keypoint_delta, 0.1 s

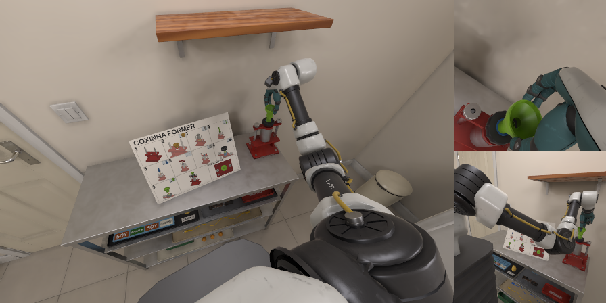R 200 420 648, 1 100 1, -29 0 96, 48, tips 16 10 124, 24 73 125, 6 74 125, -10 43 56, -22 41 51. Base. Head -27 48. Camera 698, 0 75 67, 100 0 0

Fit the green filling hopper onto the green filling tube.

R499507500497500514505500485t500521497i499490498m500490497r500499500l501499501 B500500500
